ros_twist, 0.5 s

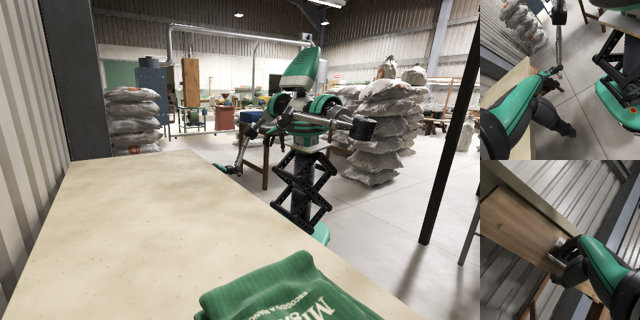R 576 -263 710, 89 0 -46, 46 0 89, 41, tips 15 20 124, 20 75 124, 4 76 125, -12 74 122, -27 76 109. L 333 137 963, -5 -2 -100, 1 100 -3, 96, tips 15 12 123, 21 -106 124, 4 -106 125, -13 -107 122, -28 -104 102. Base. Camera 1115 1126 1268, -47 -83 -29, -87 49 1

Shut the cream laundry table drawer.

right_twist: {linear: {x: -0.027, y: 0.001, z: 0.009}, angular: {x: 0.00, y: 0.00, z: 0.00}}
right_gripper: {position: 0.048}
right_thumb: {thumb_x: 0.000, thumb_y: 0.000, thumb_z: 0.000}
right_index: {index_x: 0.002, index_y: -0.005, index_z: 0.003}
right_middle: {middle_x: -0.002, middle_y: -0.007, middle_z: 0.001}
right_ring: {ring_x: 0.000, ring_y: 0.000, ring_z: 0.000}
right_little: {little_x: 0.000, little_y: 0.000, little_z: 0.000}
left_twist: {linear: {x: 0.000, y: 0.000, z: 0.000}, angular: {x: 0.00, y: 0.00, z: 0.00}}
left_gripper: {position: 0.096}
left_thumb: {thumb_x: 0.000, thumb_y: 0.000, thumb_z: 0.000}
left_index: {index_x: 0.000, index_y: 0.000, index_z: 0.000}
left_middle: {middle_x: 0.000, middle_y: 0.000, middle_z: 0.000}
left_ring: {ring_x: 0.000, ring_y: 0.000, ring_z: 0.000}
left_little: {little_x: 0.000, little_y: 0.000, little_z: 0.000}
cmd_vel: {linear: {x: 0.000, y: 0.000}, angular: {z: 0.000}}
